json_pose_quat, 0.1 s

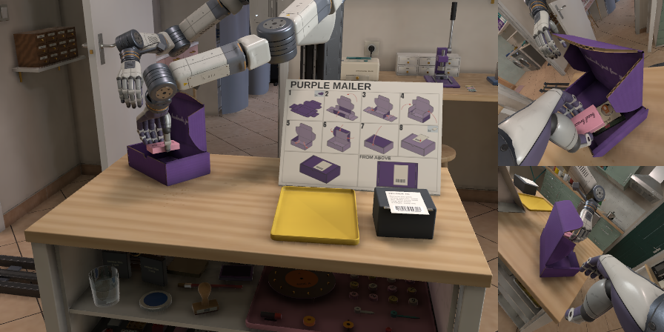R 568 -98 162, 1 18 -98, 47 87 17, 78, tips 15 0 124, 21 93 125, 4 93 125, -12 94 122, -28 95 107. L 618 180 106, -10 1 -99, 7 100 0, 39, tips 15 -18 124, 20 -73 126, 4 -72 125, -13 -72 122, -27 -70 109. Base. Camera 1188 1451 541, -52 -78 -34, -83 56 -1
{"right": {"position": [0.568, -0.098, 0.162], "rotation": [0.016, -0.241, -0.966, -0.090], "gripper": 0.078, "thumb": [0.015, 0.000, 0.124], "index": [0.021, 0.093, 0.125], "middle": [0.004, 0.093, 0.125], "ring": [-0.012, 0.094, 0.122], "little": [-0.028, 0.095, 0.107]}, "left": {"position": [0.618, 0.180, 0.106], "rotation": [0.052, -0.036, -0.998, -0.002], "gripper": 0.039, "thumb": [0.015, -0.018, 0.124], "index": [0.020, -0.073, 0.126], "middle": [0.004, -0.072, 0.125], "ring": [-0.013, -0.072, 0.122], "little": [-0.027, -0.070, 0.109]}, "base": [0.000, 0.000, 0.000]}

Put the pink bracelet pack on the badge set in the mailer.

{"right": {"position": [0.568, -0.097, 0.163], "rotation": [0.015, -0.241, -0.966, -0.090], "gripper": 0.079, "index": [0.020, 0.094, 0.125]}, "left": {"position": [0.594, 0.158, 0.099], "rotation": [0.051, -0.033, -0.998, -0.001], "gripper": 0.025, "thumb": [0.015, -0.034, 0.121], "index": [0.020, -0.063, 0.124], "middle": [0.004, -0.067, 0.124], "ring": [-0.012, -0.070, 0.121], "little": [-0.027, -0.069, 0.109]}}
